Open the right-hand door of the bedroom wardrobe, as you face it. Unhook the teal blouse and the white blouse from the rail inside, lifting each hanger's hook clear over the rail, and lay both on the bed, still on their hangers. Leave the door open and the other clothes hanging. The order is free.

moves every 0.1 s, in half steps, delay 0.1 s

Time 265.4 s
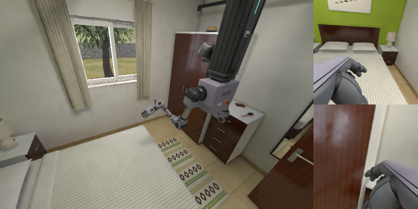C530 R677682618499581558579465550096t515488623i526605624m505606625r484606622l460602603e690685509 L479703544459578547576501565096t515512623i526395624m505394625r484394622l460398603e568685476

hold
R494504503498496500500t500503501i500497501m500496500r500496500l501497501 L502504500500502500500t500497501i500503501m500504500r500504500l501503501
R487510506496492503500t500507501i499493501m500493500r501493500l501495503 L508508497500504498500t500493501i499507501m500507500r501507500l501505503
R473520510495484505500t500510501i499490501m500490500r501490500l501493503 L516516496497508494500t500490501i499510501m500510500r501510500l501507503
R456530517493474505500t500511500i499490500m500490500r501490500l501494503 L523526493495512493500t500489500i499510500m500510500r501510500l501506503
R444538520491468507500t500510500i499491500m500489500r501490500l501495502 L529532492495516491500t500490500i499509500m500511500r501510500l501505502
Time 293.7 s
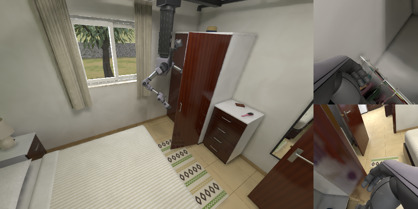C530 R565741656559563551545528415037t515521624i523572625m505573625r487573622l466574609e465660682 L711583786591542502503498400038t514480624i523427626m505427625r487426622l466426609e633636758

R526446528495484505500 L509554549501464518500
R524446529494484503500 L503548550503464518500
R522444527494484503500 L499546549505464518500
R518444526494484503500 L495542547504464516500
R514442524494484503500 L493540546506464513500
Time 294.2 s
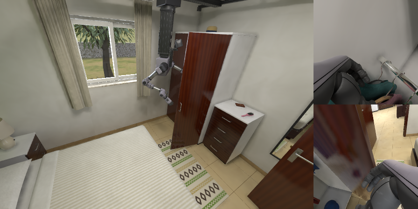C530 R571727663549568555555525420037t515521624i523572625m505573625r487573622l466574609e465660689 L712597800578555531535504406038t514480624i523427626m505427625r487426622l466426609e634636765

R509452519494486501500 L491532538505470509500
R506466513496490501500 L494524527505478507500
R503482508498494500500 L496512515
L499504504500496502500
hold
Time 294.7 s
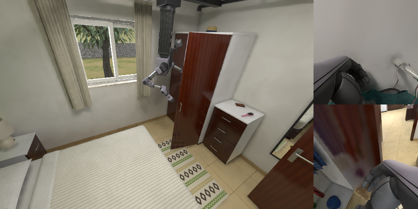C530 R573718667543570556561523424037t515521624i523572625m505573625r487573622l466574609e466659694 L710603808566558548552510415038t514480624i523427626m505427625r487426622l466426609e635636769

hold
L507504509
L517510522
L532522540
L542530552
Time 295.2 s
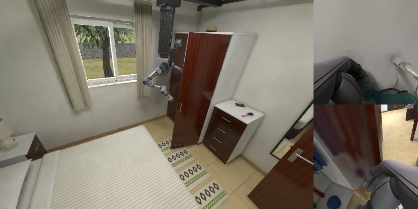C530 R573718667543570557561523425037t515521624i523572625m505573625r487573622l466574609e466659694 L712604811566558548553510416038t514480624i523427626m505427625r487426622l466426609e636636771

L547534560
L547534558
L543536548
L535534533
L525530519
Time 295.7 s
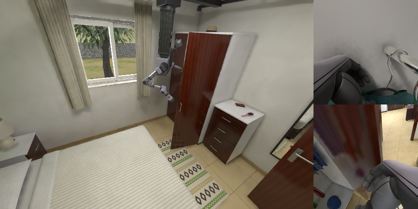C530 R573718667543570557561523425037t515521624i523572625m505573625r487573622l466574609e466659694 L723613824566558548553510416037t514480624i523427626m505427625r487426622l466426609e638633780

L520528515m500499500
L514520510
L509512507
L505506503m500498500
hold
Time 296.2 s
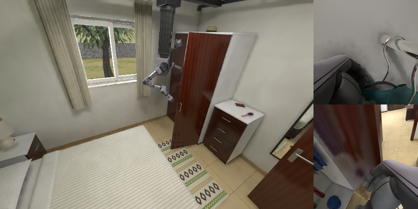C530 R573718667543570557561523425037t515521624i523572625m505573625r487573622l466574609e466659694 L728619827566558548553510416037t514480624i523427626m505428625r487426622l466426609e638632781

hold
hold
Lm500497501
Lt501499501i500503500m500501501r500503500l501503500
Lt501496500i499506500m500505500r500505500l501505500
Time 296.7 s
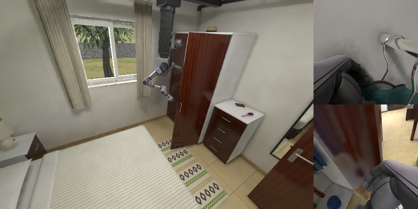C530 R573718667543570557561523425037t515521624i523572625m505573625r487573622l466574609e466659694 L728619827566558548553510416038t514480624i523427626m505427626r487427622l466426609e638632781

Lt500495500m500506499r500505500l501505500
Lt500495500i499506500m500506500r500505500l501505500
Lt500496500i499506500m500505500r500505500l501505500
Lt500496500i499506500m500505500r500505500l501505500
Lt500496500i499506500m500506500r500506500l501505500
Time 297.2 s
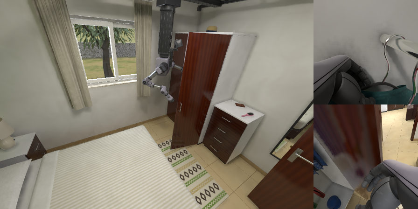C530 R573718667543570557561523425037t515521624i523572625m505573625r487573622l466574609e466659694 L728619827566558548553510415022t515473624i522436626m505436626r488434622l468434609e638632781

Lt500496500i499506500m500505500r501506500l501505500
Lt500496500i499506500m500505500r500503500l501505500
Lt500501500i499507500m500506500r500500499l501503500
Li499507500m500506500l500499500
Lt500496499m500501499r500501499l500501500
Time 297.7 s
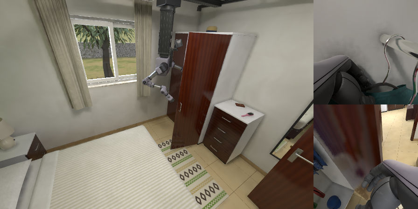C530 R573718667543570557561523425037t515521624i523572625m505573625r487573622l466574609e466659694 L728619827566558548552510415012t515472625i521446626m505443626r488438622l469439610e638632781

Lt501479494i499509496m500503498
Lt503468488i499513493m500506496r500503499l500502500
L500498500i499513493m500508496l500503499
L500492500t504468486i499515492m500509495r500504499l500504499
L498482500t504466484i499517491m500510495r500505499
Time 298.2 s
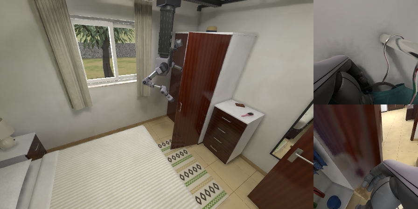C530 R573718667543570557561523425037t515521624i523572625m505573625r487573622l466574609e466659694 L728619827566558547552510415007t515468624i521449625m505444625r488438621l469440609e638632781

L496470499t504464483i498519490m500511495l500502500
L495466497
L491466493r500505498l500502500
L487466492l500503499
L482466490
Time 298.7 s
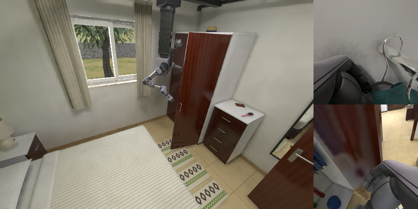C530 R573718667543570557561523425037t515521624i523572625m505573625r487573622l466574609e466659694 L726612826566558547552510415006t515467624i521448625m505444625r488439621l469441609e639630781

L476470485
L464478477r500504499l499501500
L455484468
L448490461
L441492458
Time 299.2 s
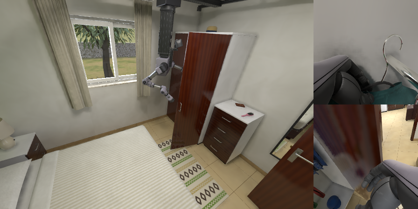C530 R573718667543570557561523425037t515521624i523572625m505573625r487573622l466574609e466659694 L717606821566558547552510415006t515467624i521448625m505444625r488440621l470442609e638632778

L431496456
L424500453
L418502449
L412502448l499501500
L408502449l499501500
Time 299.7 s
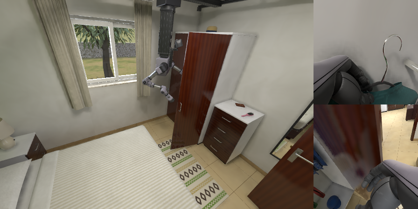C530 R573718667543570557561523425037t515521624i523572625m505573625r487573622l466574609e466659694 L698605808566558547552509415006t515467624i521448625m505444625r488440621l470442609e632643771

L416502452l499501500
L431502460l499501500
L453502472l499502500
L476500487l499502500
Ll499502500
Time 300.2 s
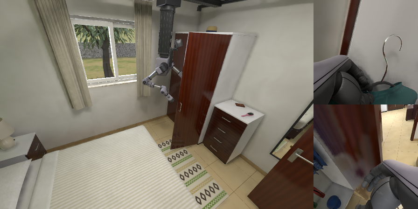C530 R573718667543570557561523425037t515521624i523572625m505573625r487573622l466574609e466659694 L681606799566558547552509415006t515467624i521448625m505444625r488440621l470442609e624651760

Ll499502499
Ll499502499
Ll498502500 B499499500
Ll498501500 B495495500
Ll498501500 B489489500
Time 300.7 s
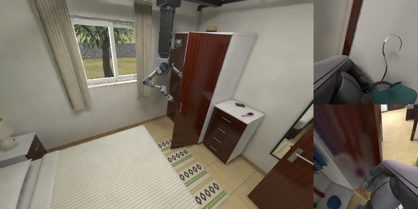C530 R573718667543570557561523425037t515521624i523572625m505573625r487573622l466574609e465659694 L680606798566558548552510415006t515467624i521448625m505444625r488440621l470442609e624651760

Ll498502500 B482481500
Ll498502500 B475473500
Ll498502500 B469466500
Ll498502499 B463460500
Lr500504499l498502499 B459455500
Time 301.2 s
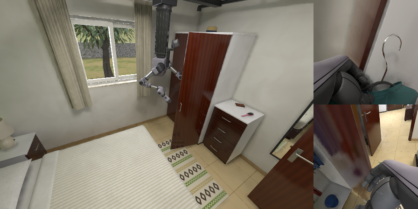C530 R558718659543570557561523425037t515521624i523572625m505573625r487573622l466574609e453659686 L666606790566558548552510415006t515467624i521448625m505444625r488440621l470442609e611651752

Ll498502500 B456452500
Ll497500500 B453448500
Ll497501500 B451447500
Lr500505498l497502500 B450446500
Li499518491l497501500 B450447500
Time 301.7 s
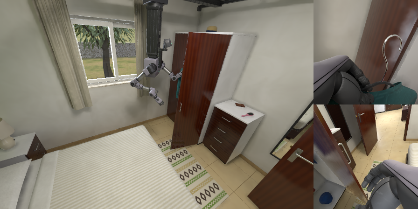C530 R529718641543570557561523425037t515521624i523572625m505573625r487573622l466574609e424659669 L636606772566558547552510415006t515467624i521448625m505444625r488440621l470442609e583651735

Ll497501500 B452448499
Lr500504499l497502500 B456452499
Ll497502500 B459455500
Ll497502500 B464461500
Ll497502499 B468466500
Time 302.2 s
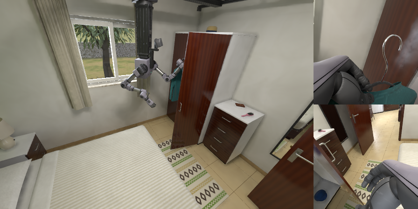C530 R499718623543570557561523424037t515521624i523572625m505573625r487573622l466574609e394659651 L607606754566558547552510415006t515467624i521448625m505444625r488440621l470443609e553651717

Ll497502499 B474472500
Ll497501500 B482480500
Ll496500500 B489488500
Lt504465483l496500500 B496496501
Ll496501500 B500499509
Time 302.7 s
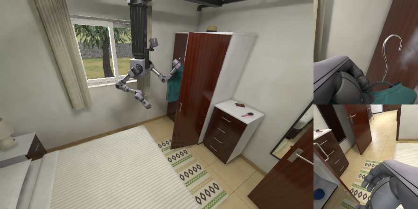C530 R486718615543570557561523424037t515521624i523572625m505573625r487573622l466574609e379659642 L594606746566558547552510415006t515467624i521448625m505444625r488440621l470442609e537651708

B501499524
B500498540
B499497554
B499496565
B499495571
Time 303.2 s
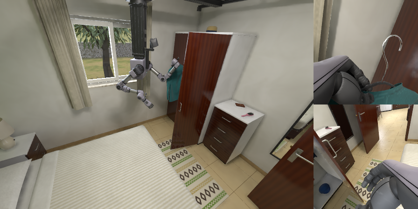C530 R494718620536570561570523433037t515521624i523572625m505573625r487573622l466574609e383659635 L584606764560558555562510422006t515467624i521448625m505444625r488440621l470441609e534651716

B500495575
B500495573
B500496569
Lm500511494r500506498 B499496560
B500497546
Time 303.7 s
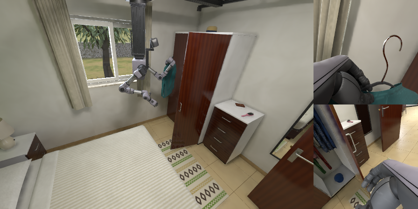C530 R507718632519570568585523453037t515521624i523572625m505573625r487573622l466574609e396659618 L558606794544558568580510440006t515467624i521448625m505444625r488440621l470441609e521651735

B500498531
B500499515
hold
hold
hold
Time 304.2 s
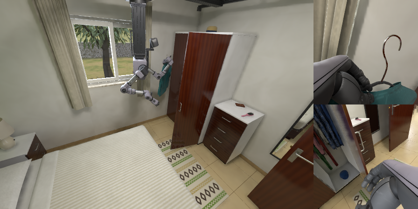C530 R510718636514570570588523459037t515521624i523572625m505573625r487573622l466574609e402659612 L549606801538558572584510447006t516467624i521448625m505445625r488441621l470442609e515651741

hold
hold
L500502498500504500500
L502506498500508498500
L503510495498516498500
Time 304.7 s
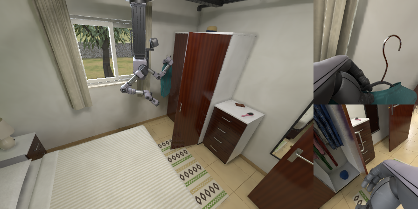C530 R510718636514570570588523459037t515521624i523572625m505573625r487573622l466574609e402659612 L549606801540559571583510445006t516467624i521448625m505445625r488441621l470442609e515651741

L505514493498524498500
L509520491498532498500
L508524489498536498500
L509524491497538496500
L509524491495538497500t502465483m500509496r500503499
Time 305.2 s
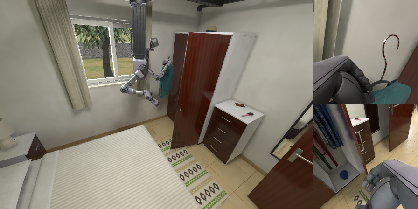C530 R510718636514570570588523459037t515521624i523572625m505573625r487573622l466574609e402659612 L551611798557559557567507426005t516467624i521448625m505445624r488443620l470442609e511657738

L511524490495538497500
L511524490495538497500
L509526493497538496500
L509524493498538498500
L511524490498538498500
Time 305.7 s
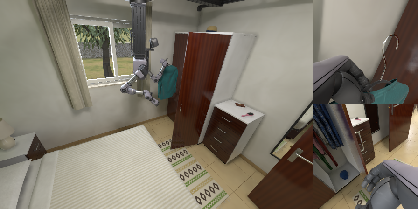C530 R510718636514570570588523459037t515521624i523572625m505573625r487573622l466574609e402659612 L555618795573559533540503408005t516467624i521448625m505446624r488443620l470442609e504664738

L512526486496540499500
L511530480498538498500
L510530472498538498500
L511534464498538498500
L511534462500540498500
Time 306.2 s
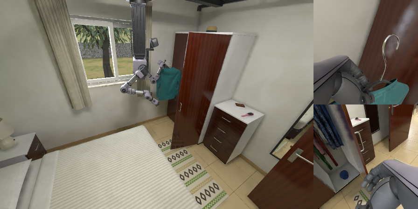C530 R510718636514570570588523459037t515521624i523572625m505573625r487573622l466574609e402659612 L558625789581559506507500400006t516467624i521448625m505446624r488443620l470442609e494671743

L512538458500540500500
L512536458500538500500
L512536458500538500500
L512536460500540500500
L514536459500540498500
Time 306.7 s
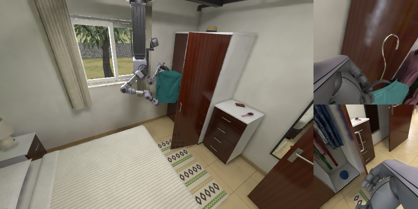C530 R510718636514570570588523459037t515521624i523572625m505573625r487573622l466574609e402659612 L561635777578559479474501404005t516467624i521448625m505446624r488443620l470442609e481678745

L514536458498540498500
L510536456498538500500
L506538457500540500500
L498540456500540500500
L489540455500538500500
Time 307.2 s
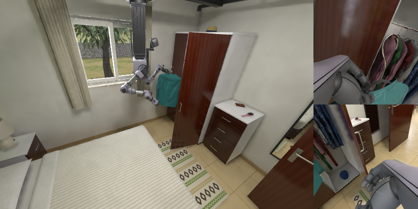C530 R510718636514570570588523459037t515521624i523572625m505573625r487573622l466574609e402659612 L563645765566559454442500418005t516467624i521448625m505446624r488443620l470442609e468681753

L485540452500538500500t501465483m500508497r500502500
L481538450498540498500
L479540451498540498500
L479540451500540500500
L481540450500538500500
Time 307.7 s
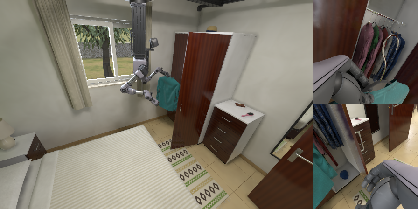C530 R510718636514570570588523459037t515521624i523572625m505573625r487573622l466574609e402659612 L558656752547559434419500442005t515467624i521448625m505445625r488443621l470442609e453682761

L479540451500538500500
L481536454500536500500
L484530462500532500500
L490522473500522500500
L493516483500514500500
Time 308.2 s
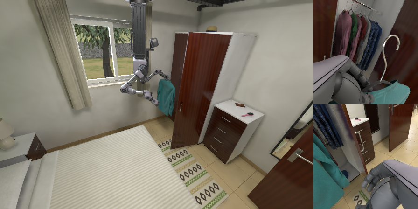C530 R510718636514570570588523459037t515521624i523572625m505573625r487573622l466574609e402659612 L552665739525559423405500469005t515467624i521448625m505445625r488442621l470442609e447681764

Lm500508496r500504498
L500502498498504500500
hold
hold
hold
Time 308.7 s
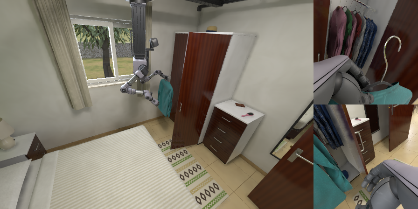C530 R510718636514570570588523459037t515521624i523572625m505573625r487573622l466574609e402659612 L551666738522559422404500473005t515467624i521448625m505445625r488442621l470442609e446681764

B505500504
B514499510
B525498519
B534497527
B543497534
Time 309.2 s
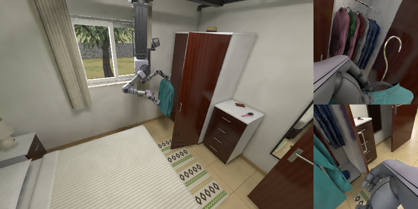C530 R518718639511570570590523462037t515521624i523572625m505573625r487573622l466574609e409659612 L556666742525559423405500470005t515467624i521448625m505445625r488441621l470442609e449681764

B552496540
B558496545
B564496550
B569497554
B571497555
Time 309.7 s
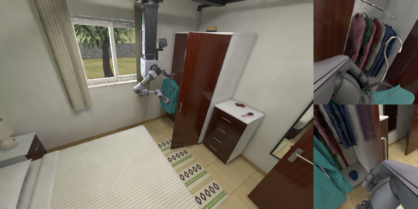C530 R552718655500570571595523477037t515521624i523572625m505573625r487573622l466574609e445659611 L573666763536559427411500455005t514467624i521448625m505444625r488441621l470442609e462681768

B572497556
B572497557
B570497555
B566496552
B562496548
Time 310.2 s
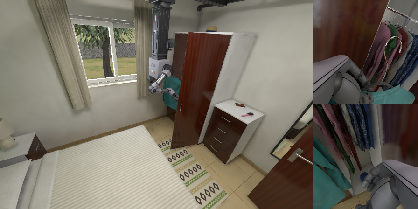C530 R590718683486570570597523496037t515521624i523572625m505573625r487573622l466574609e495659618 L589666793550559436421500438005t514467624i521448625m505444625r488441621l470442609e480681776

L500498500 B556497543
B548497538
Lt504465483m500509495r500505498l500501500 B540497532
B532498526
B522499517
